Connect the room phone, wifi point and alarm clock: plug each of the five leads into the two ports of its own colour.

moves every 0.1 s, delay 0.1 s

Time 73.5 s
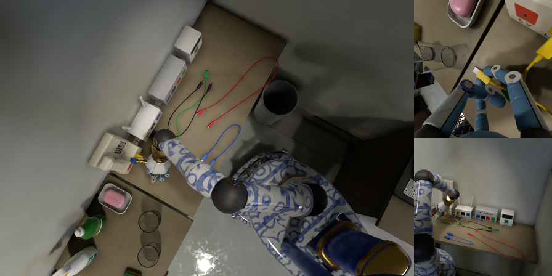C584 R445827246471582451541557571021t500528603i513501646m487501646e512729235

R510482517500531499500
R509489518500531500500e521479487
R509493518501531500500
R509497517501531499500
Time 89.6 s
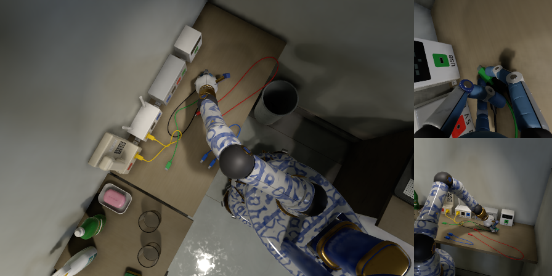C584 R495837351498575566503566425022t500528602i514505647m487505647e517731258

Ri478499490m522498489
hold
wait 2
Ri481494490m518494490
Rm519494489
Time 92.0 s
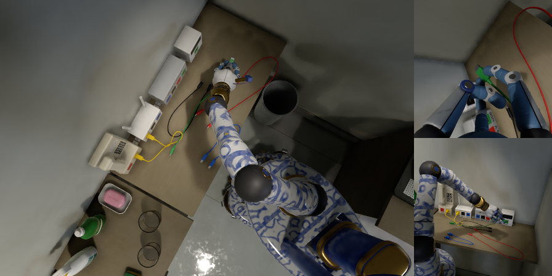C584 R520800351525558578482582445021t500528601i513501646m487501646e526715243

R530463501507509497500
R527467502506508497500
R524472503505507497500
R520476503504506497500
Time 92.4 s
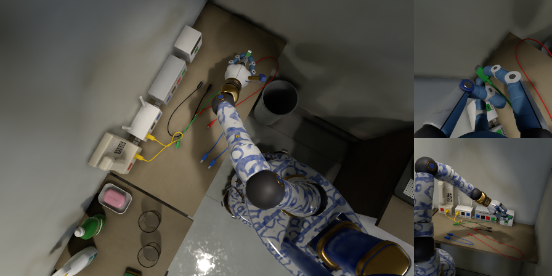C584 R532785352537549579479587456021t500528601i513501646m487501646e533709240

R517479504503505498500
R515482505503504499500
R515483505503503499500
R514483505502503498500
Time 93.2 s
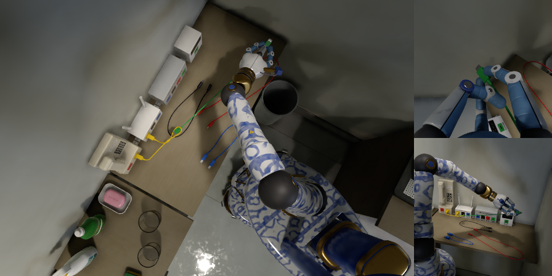C584 R546769356548542577478591465021t500528601i513502646m487501646e540705240

R514484506502504499500
R511489505
R507495504501501499500
R502500501
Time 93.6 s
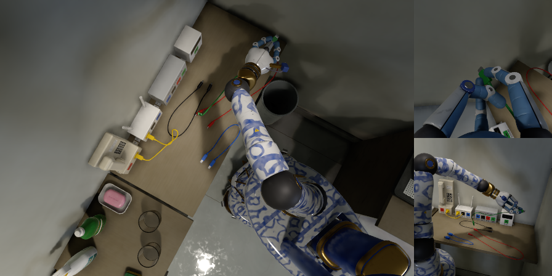C584 R551763357551540576477592467020t500528601i512503646m487500646e542704240

hold
hold
hold
hold
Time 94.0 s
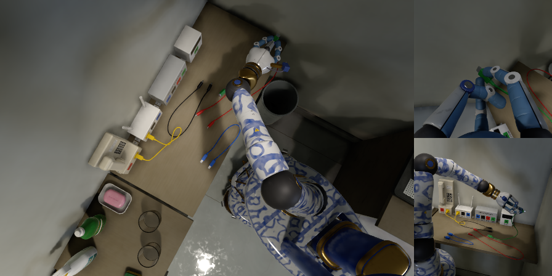C584 R551764357552539576478592468019t500528601i511502646m487500646e542704240

hold
hold
hold
hold
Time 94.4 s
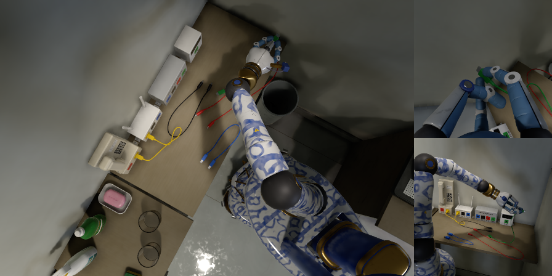C584 R551764357552539576478592468019t500528601i511501646m487501646e542704240

hold
hold
hold
hold
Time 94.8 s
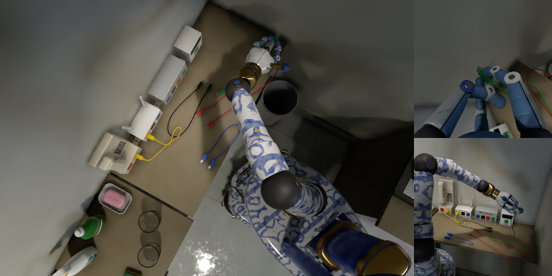C584 R551764357552539576478592468019t500528601i511501646m487501646e542704240

R503515510497488502500
R505529518494478503500
R506530516494478503500
R503524512495481502500
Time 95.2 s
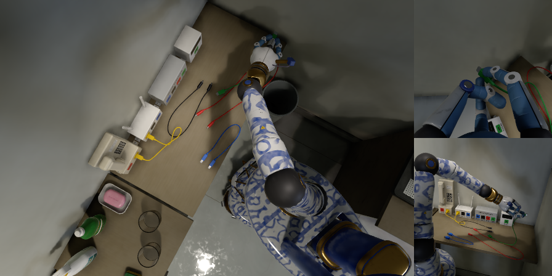C584 R552771363535544583483590459019t500528601i511501645m487501646e544703241

R504522510495484501500
R505524510494485501500
R504525510493484501500
R502522511494482501500
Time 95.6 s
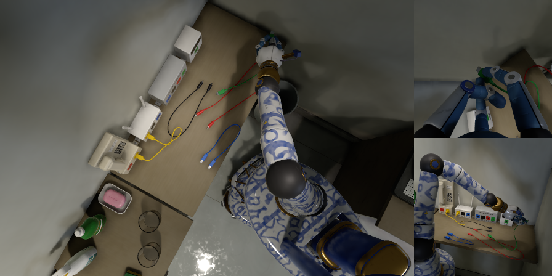C584 R552782368514551585493586449019t500528601i511501645m487501646e545704246

R499519510496482501500
R496515507497485501500
R495515505496487500500
R495514504496488500500
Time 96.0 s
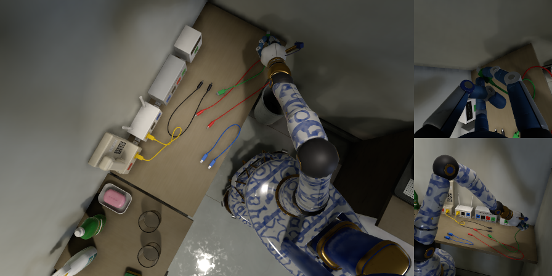C584 R551791371494556582505583444019t500528601i511501645m487501646e563701259

R495514505497488500500
R493515505497486500500
R489520506496482500500
R486523507495479499500
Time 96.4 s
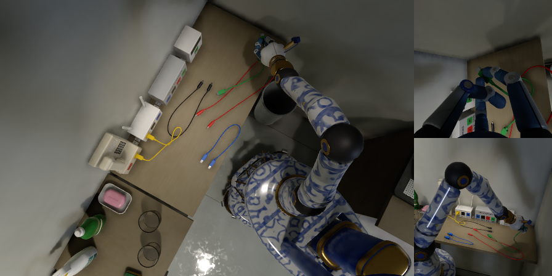C584 R548798373480561577517579441019t500528601i511501645m487501646e579703268

R484526509495476499500
R482529509495474499500
R482530508496474498500
R480530506496474498500
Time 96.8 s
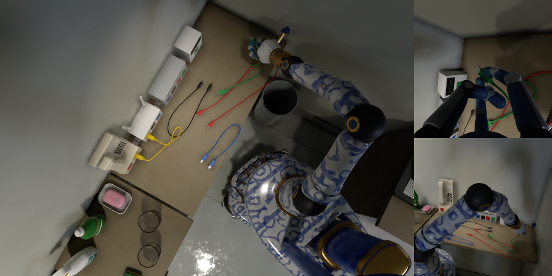C584 R540810376457567560539574445019t500528601i511501645m487501646e600715282

R478527503496477498500
R477523500497481497500
R476519497498484497500e484515516
R476517495499486498500e480511513
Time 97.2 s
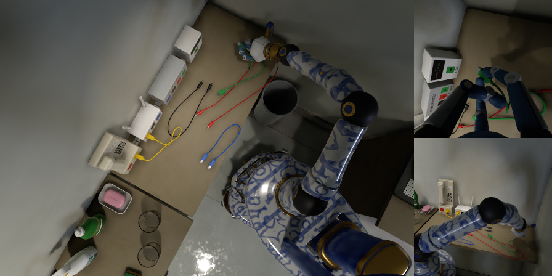C584 R530821377444572541559569458019t500528601i511501645m487501646e602728294

R476515494499487499500e478509512
R475514494499488498500e476509511
R476515494499489498500e476509510
R479515495499490498500e477509508
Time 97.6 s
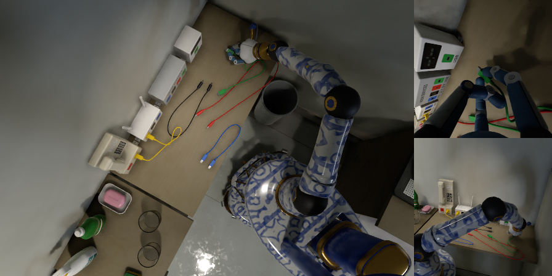C584 R519828374439574528568567469019t500528601i511501645m487501646e592733299

R485514497499494498500e480508506
R490513498499498498500e484505504
R495507499500499499500e490502502
Re496500500
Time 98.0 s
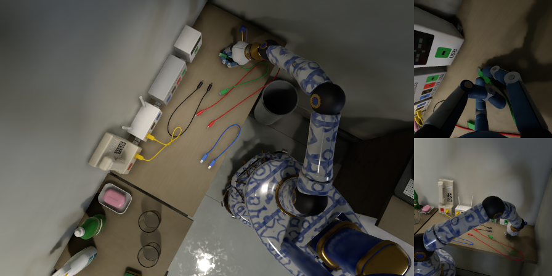C584 R513834372439576522572564473019t500528601i511501645m487501646e584736302

hold
R500500500
Rt500500501i498501498m502502498
Ri510506499m490506499
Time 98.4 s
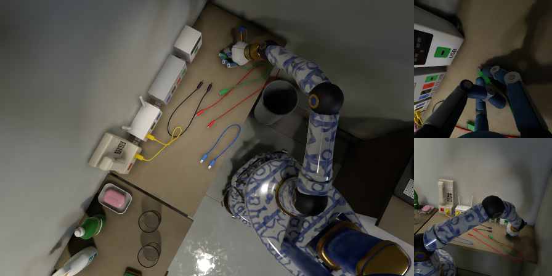C584 R513835372439576522572564474019t500528601i511501645m487501646e582736303

Ri510506499
Rt500500499i510505498m489504498
Ri506505501m496504501
Ri501504502m501503502
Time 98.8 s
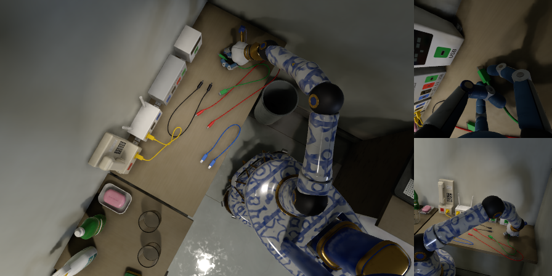C584 R513835372439576522572564474033t500528602i520506643m477506644e582736303

Rt500500501i498503503m504503502
Rm504502501
hold
Rm502501500
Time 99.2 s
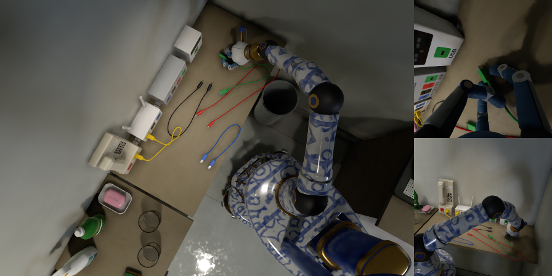C584 R513835372439576522572564474033t500528602i520510646m480510646e582736303

Ri499500500
hold
hold
hold
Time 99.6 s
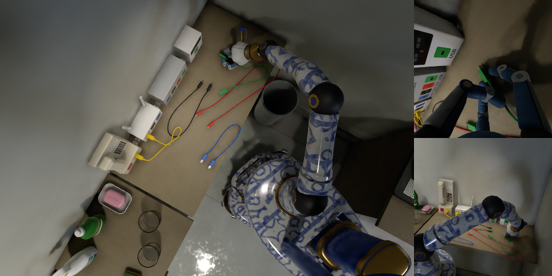C584 R513835372439576522572564474031t500528602i519510646m482511646e582736303

R503488497
R507476492501501502500e503479487
R517475481503502507500e525476482
R525480474504503510500
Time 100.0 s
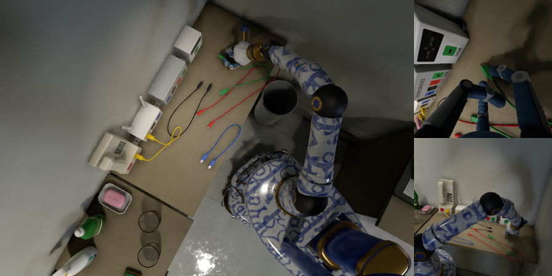C584 R515828370438575524570567474031t500528602i518510646m482511646e583732300

R519488482502502508500
R506496493
R499501499
R500500500500500500500
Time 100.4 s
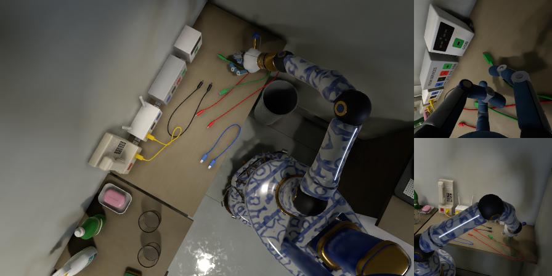C584 R521824364432568527563573474031t500528602i518510646m482511646e597727295

hold
hold
Rt500496511i498499501m491505501
Rt500484528m489506501
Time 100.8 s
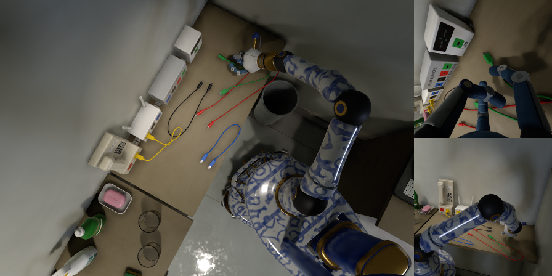C584 R521824364432568528563573474031t500528603i518510646m482511646e597727295

Rt500475533
Rt500471529i499500500m495503500
Rt500478517
Rt500486510
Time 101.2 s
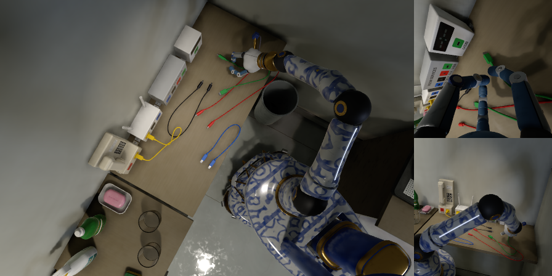C584 R521824364432568527563573474022t500505636i517509647m472516647e597727295

Rt500493505
Rt500497502
hold
Rt500499500
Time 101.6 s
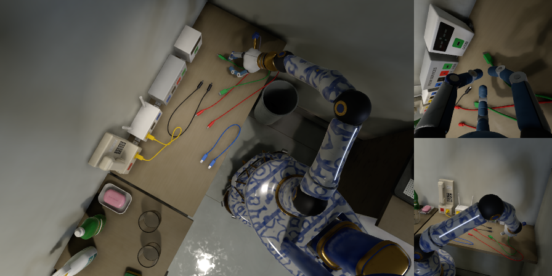C584 R521824364432568527563573474025t500491647i517509647m471517647e597727295

hold
hold
R495503504496508492500
R490506509491516485500
R486505511489519483500
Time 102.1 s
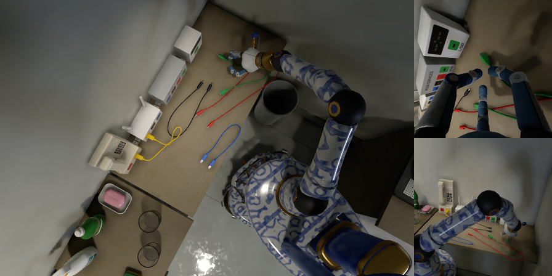C584 R520825365440574529566567466026t500490647i517509647m471517647e592725294

R487504513489520483500
R488504514488520483500
R488505513487520484500e424523490
R489505512487518486500e436533495
